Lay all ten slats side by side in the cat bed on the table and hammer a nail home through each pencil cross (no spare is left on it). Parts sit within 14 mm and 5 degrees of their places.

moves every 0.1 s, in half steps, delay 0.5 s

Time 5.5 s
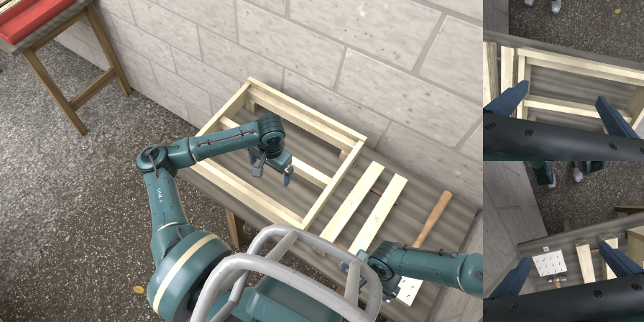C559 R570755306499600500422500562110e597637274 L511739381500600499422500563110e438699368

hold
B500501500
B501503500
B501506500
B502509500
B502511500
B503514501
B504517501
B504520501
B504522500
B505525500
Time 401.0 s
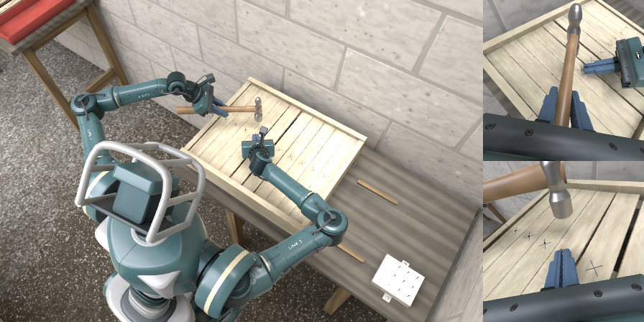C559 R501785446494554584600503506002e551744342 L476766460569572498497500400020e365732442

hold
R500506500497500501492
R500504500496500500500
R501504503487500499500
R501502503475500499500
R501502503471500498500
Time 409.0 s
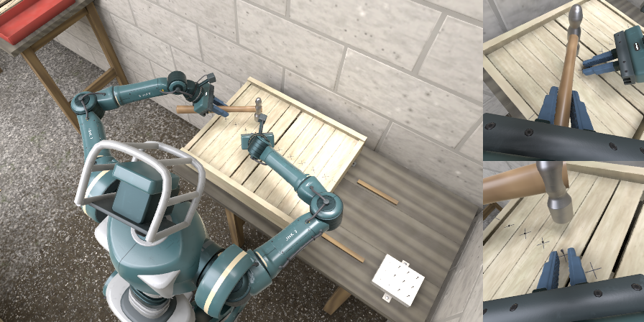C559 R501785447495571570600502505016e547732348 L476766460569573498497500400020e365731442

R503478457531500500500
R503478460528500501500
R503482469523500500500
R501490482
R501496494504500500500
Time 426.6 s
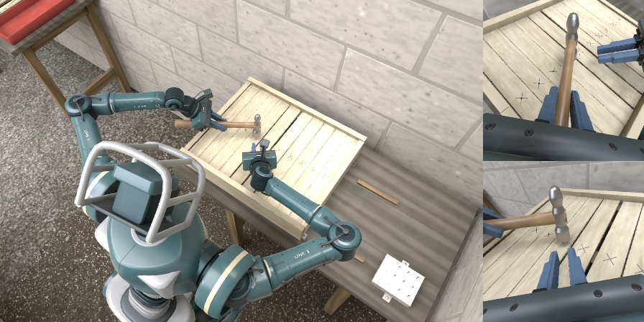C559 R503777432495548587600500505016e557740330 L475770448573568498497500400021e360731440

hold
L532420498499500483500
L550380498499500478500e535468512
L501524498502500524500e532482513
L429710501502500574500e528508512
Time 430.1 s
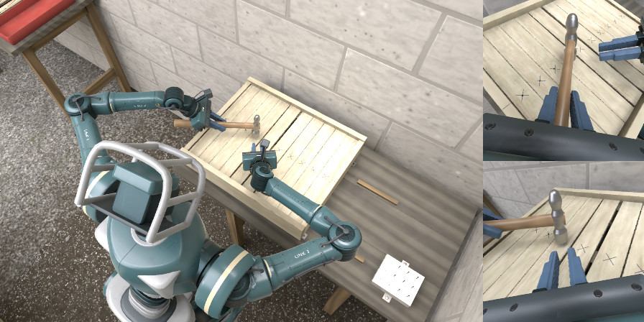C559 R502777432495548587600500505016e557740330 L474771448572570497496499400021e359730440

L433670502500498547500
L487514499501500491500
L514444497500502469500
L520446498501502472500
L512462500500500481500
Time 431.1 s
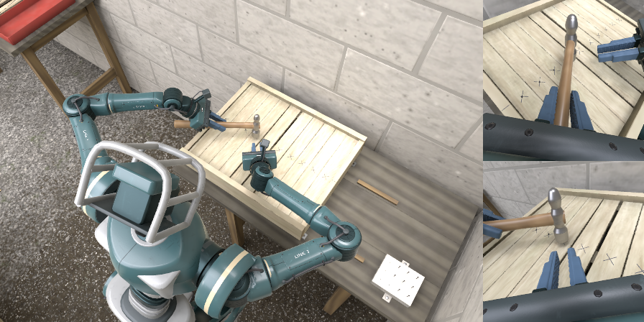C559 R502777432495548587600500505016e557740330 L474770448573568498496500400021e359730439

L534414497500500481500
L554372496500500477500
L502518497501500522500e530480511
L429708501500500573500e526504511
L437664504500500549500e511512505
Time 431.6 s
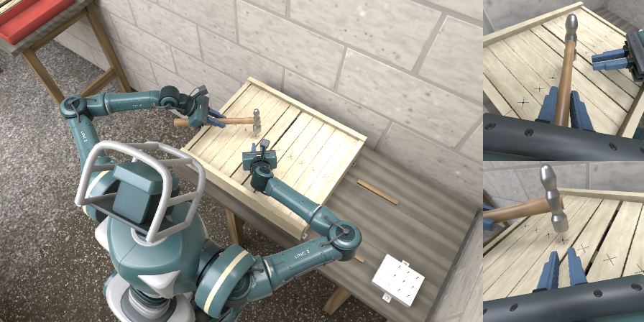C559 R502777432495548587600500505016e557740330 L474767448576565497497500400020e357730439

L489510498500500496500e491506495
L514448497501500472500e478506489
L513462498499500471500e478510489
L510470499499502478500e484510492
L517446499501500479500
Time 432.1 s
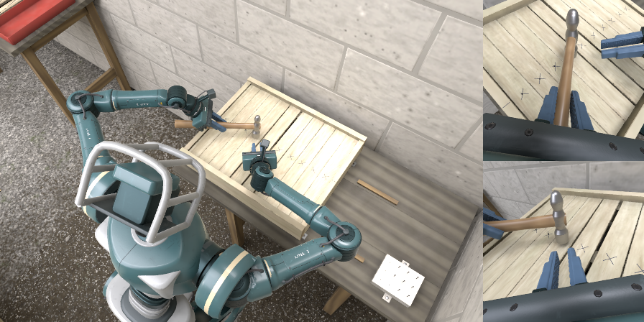C559 R502777432495548587600500505016e557740330 L471779449560580498497500400021e363728441

L540386499500500469500
L550364498500500469500
L493526500501500522500
L426704502500500573500e526508511
L435666503499500551500
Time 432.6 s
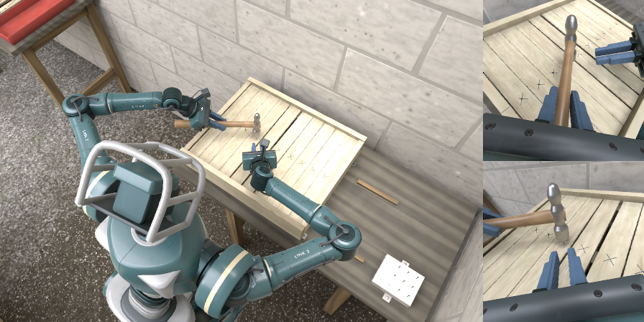C559 R502777432495548587600500505016e557740330 L475768448575566497497500400021e359730439

L491508499500500496500
L514450497501500472500
L513462498499500471500
L510470499500500477500
L517446499500500477500
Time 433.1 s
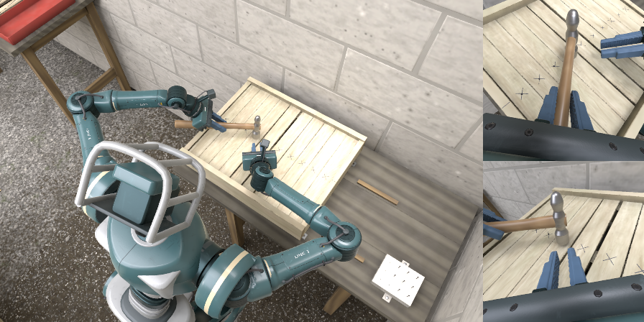C559 R502777432495548587600500505016e557740330 L471779449561579497496500400021e363729441

L540386499499500471500
L549362500501500472500
L494522499501500522500e521486508
L426704502501500571500e523504509
L434670504500500547500e503518502
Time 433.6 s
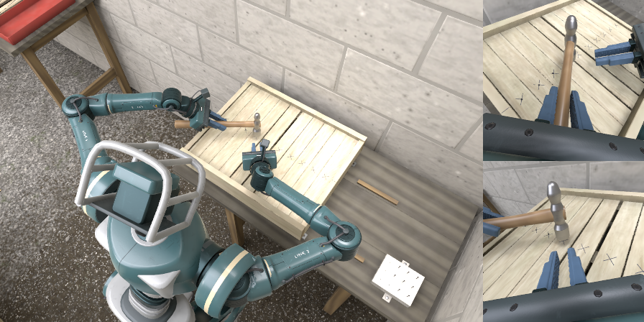C559 R502777432495548587600500505016e557740330 L475768448576565497497500400021e358730439

L486520501501500491500
L516450496500500469500
L521450496499500471500
L510460499498502480500
L500462500500500484500
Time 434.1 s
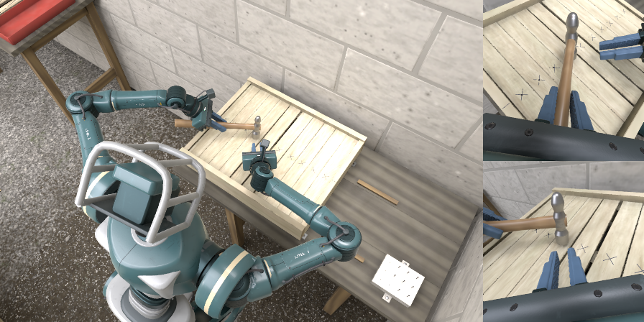C559 R503777432495548587600500505016e557740330 L471779449562578498497500400021e362729441

L496476500
hold
L500496500
hold
L505484499500500493500
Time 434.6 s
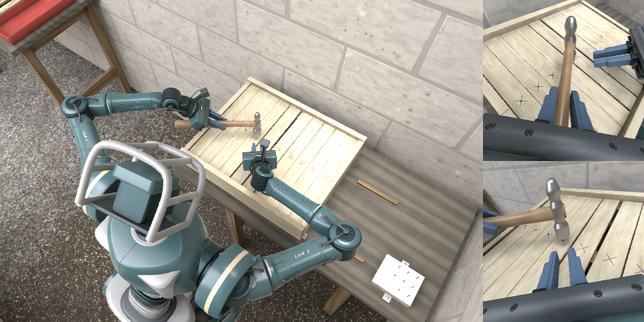C559 R502777432495548587600500505016e557740330 L474768448576565497497500400021e357730439

L536414498501500479500
L555374498500500477500
L501526498500500523500e532482513
L429706501501500571500e524504510
L432670503500500547500e502518501
L486518501499500490500
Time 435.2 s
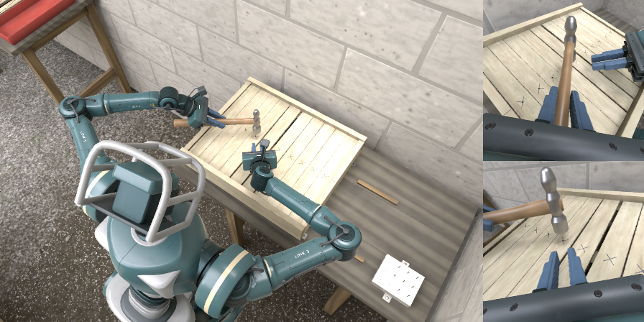C559 R502777432495548587600500505016e557740330 L474765448578562497497500400021e358729439

L515448498500500469500
L519450500501500472500
L511458513500502481500
L500464531499500486500
L497478547
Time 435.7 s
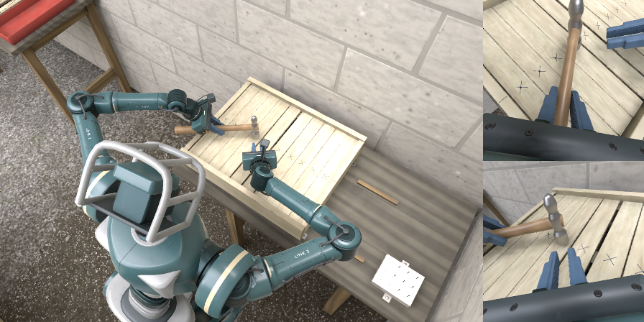C559 R502777432495548587600500505016e557740330 L471778448564577498497500400021e360730440

L498490550
L502494532500500496500
L500496512
hold
hold
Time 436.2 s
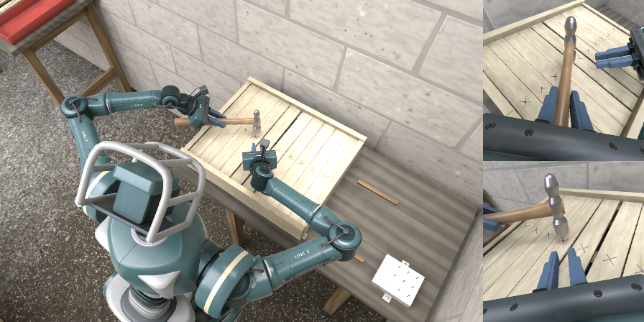C559 R502777432495548587600500505016e557740330 L473768452576564497496500400021e358731439

R532498475497506501500 Le498490499
R562496449496514502500 L504496498
R581496432496518502500 L524496484502496497500
R588498429495520501500e521488408 L546504470501494498500
R591494427495520501500e514482403 L566500456499492497500
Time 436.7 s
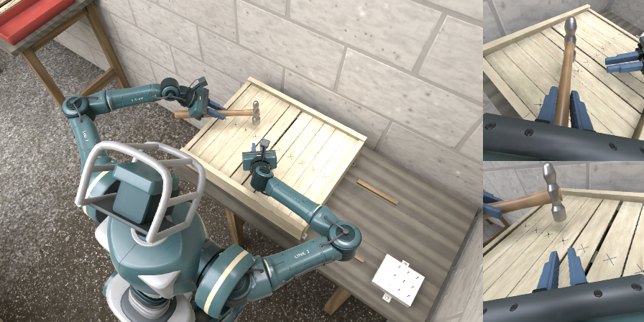C559 R502777432495548587600500505016e557740330 L473767458577564497497500400021e359731439

R590494426496520502500e508484397 L576502448499490497500
R589496427495520504500e501488398 L577504446499490497500
R590494426493522503500e495484401 L571510449499490497500
R590494426495522501500e489486402 L546524463505492499500
R588494425495520501500 L522534476514496499500
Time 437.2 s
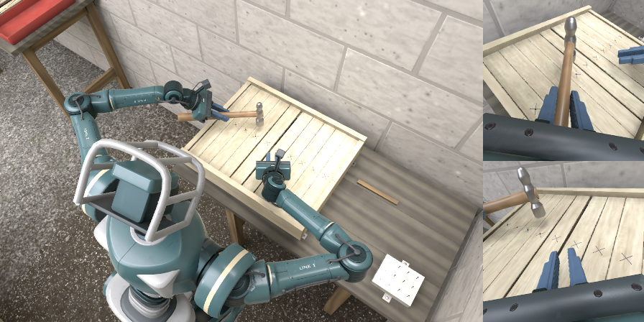C559 R520776417507552585600501491016e562737308 L480768454577564501500500400021e365728442

R590494426495520501500 L504538486518498501500
R589498423493520503500 L498538492516498500500
R587502422493522503500 L498528496510498499500
R586508421495522501500 L497526498
R580516418495522501500 L500514500501500503500
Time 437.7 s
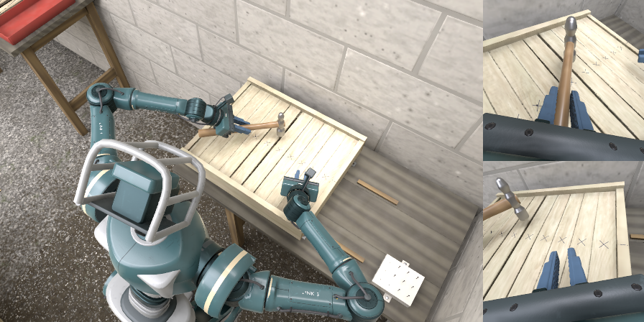C559 R544775397521556580596503473016e560734281 L496772442576565510510504401020e381726446

R578522414493522503500 L500506500500500504510
R575528412495520504500 L500502500500502504508
R571530414496520502500
R567534412495522501500
R566536411493520503500e463504461 L501502498e502496501
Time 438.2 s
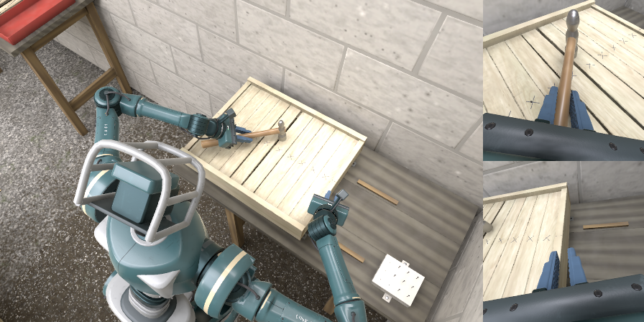C559 R567775376535560572589503455016e551735260 L496780441575563517511513402021e382731447

R567538409493520503500 L502510501
R567536409495520501500 L502516504
R566538411495522501500 L501514503
R565538413495522501500 L501506503500500500471
R557540422495518501500 L500502500
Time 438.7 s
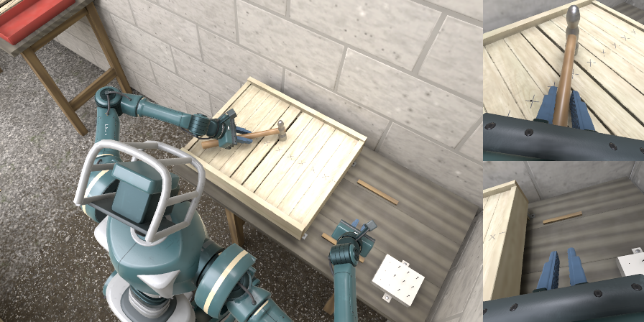C559 R585783352546564561579503438016e540735246 L496780441574565517510514401029e383730447

R548546433496516502500
R528554461
R512556484 L501502498500500500500
R502534497
R500512500
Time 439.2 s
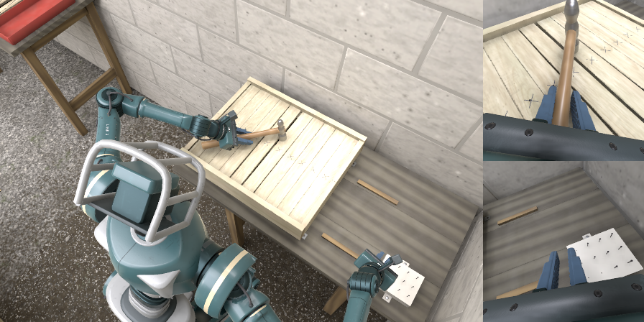C559 R602793329555568549566501425016e534734241 L496783441574565517510514401021e383731447

hold
hold
R500498500
hold
R502502501
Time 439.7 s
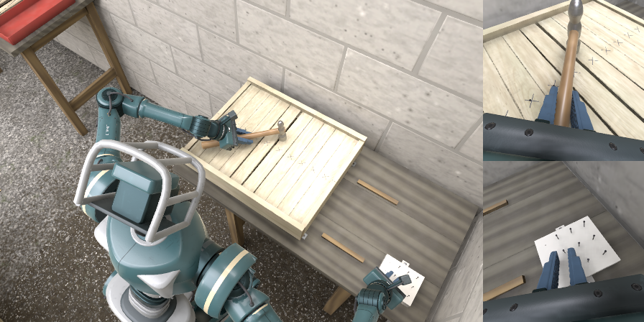C559 R608804321557569545562500421016e535734242 L496783441574565517511514402021e384732447

R508512507497502501500
R513522510
R509524508
R505518503
R500510500
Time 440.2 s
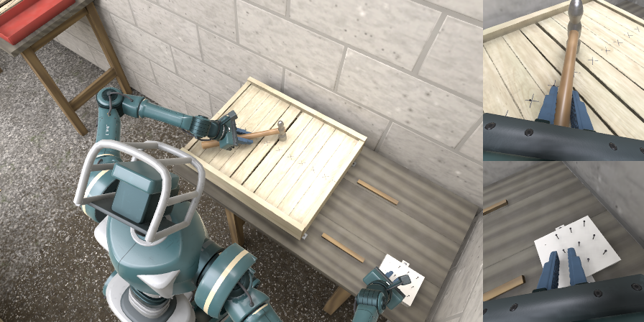C559 R608805321557569545562500421016e536734243 L496783441574565517511514402021e384732447

R500504500
hold
hold
R500500500500500500497
hold
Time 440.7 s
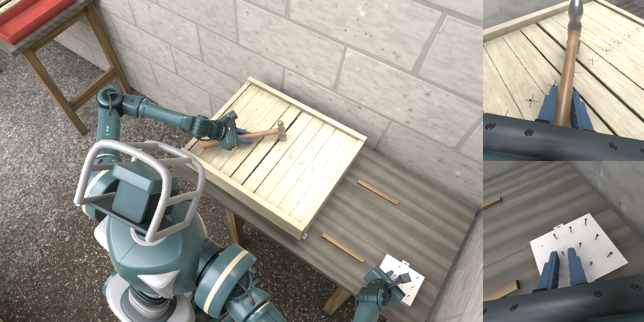C559 R609809323557570544561500421016e539735246 L496783441574565517511514402020e384732447

R500500500500500500497
hold
R500500500500500500497
hold
R500500500500500500497
hold
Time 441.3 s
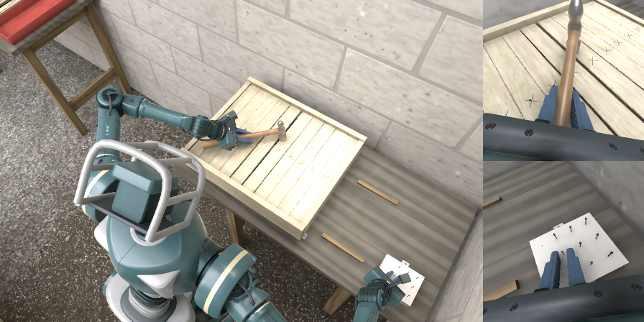C559 R609809323557570544561500421010e539735246 L496783441574565517511514402020e384732447

hold
hold
L501492498
R500500500500500500508 L501474498
L499454502
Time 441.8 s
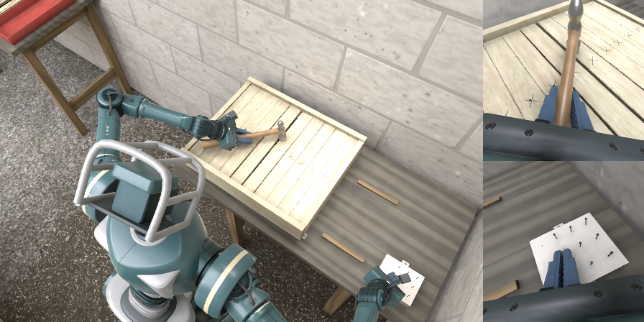C559 R609809323557570544561500421002e539735246 L496783441574565517511514402020e384732447

L497444505
R500494500 L483450516497504501500
R500484500 L466458533489512507500
R498464499 L455462547482516510500
R496444502e483500485 L453466551482514510500
R483436520500496500500 L464474536487510506500
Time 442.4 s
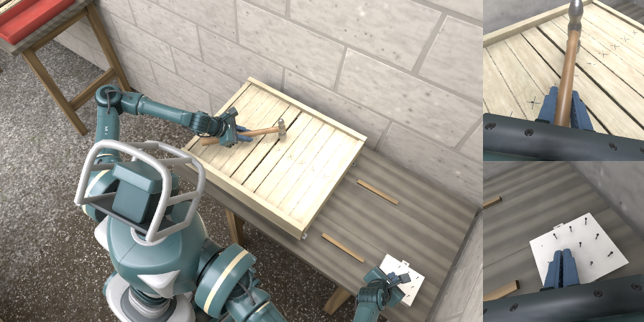C559 R609809323557570544561500421003e539735245 L496776441573566517510514401020e383727447

R463438550503488499500 L482484517
R446448570503482499500
R437456581504480498500 L501498498499500497500
R435460584505478499500 L501498498
R432460585505478499500 L500496500500500496500
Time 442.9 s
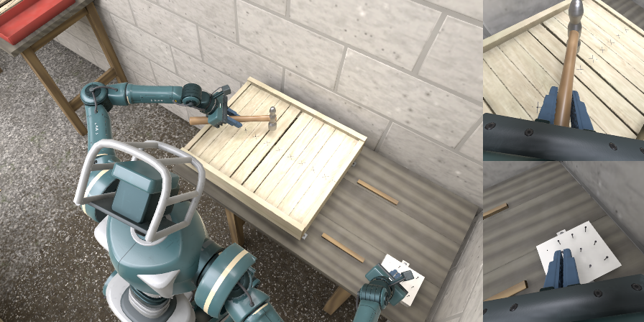C559 R608799325556570544562500422003e536735243 L486767451566575499497501400021e375723445

R432462585504480500500 L500496500
R432460585504480498500
R432462585504480498500
R432464585505480499500
R430466584505480499500
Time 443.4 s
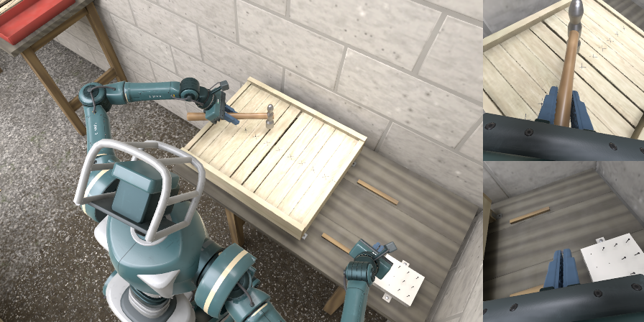C559 R592787345548567556575501434003e539734246 L485767452566575498497500400021e374723445

R429470586504478500500 L500496500499500495500
R427476585504478500500
R427486585504480498500e540492573 Le494506499
R426492584504480498500e537490581 Le503492499
R423496584504480498500e534492586
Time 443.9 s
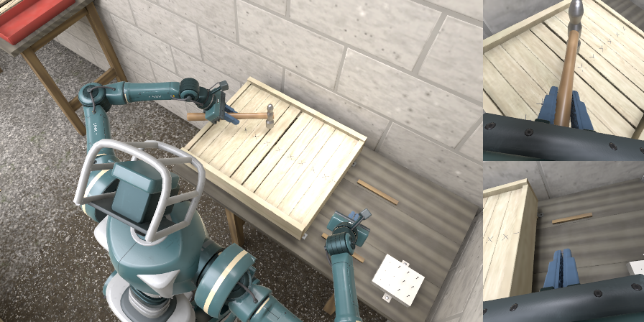C559 R574777368538564566586502449003e549734257 L485767452567575498497500400021e374723445

R423502584504480500500e529496588
R423502584505480499500
R423504584505478499500
R422504582504478498500
R424502583505480499500e503504600
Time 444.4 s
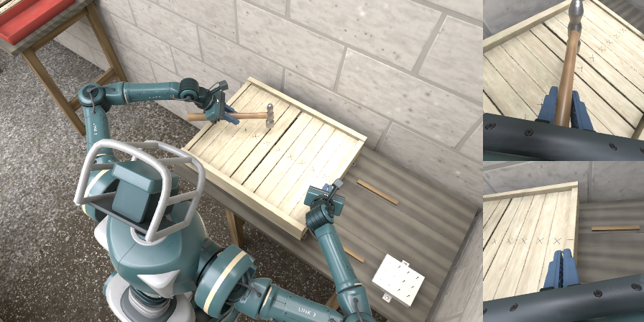C559 R555773391525562574594503466003e559733277 L485767452567574498497500400021e374723444

R424504583505480499500e496502598
R422504582503480499500e489502599
R422504582503480499500e482508595
R426504579505480499500e479506588
R434508570505482499500
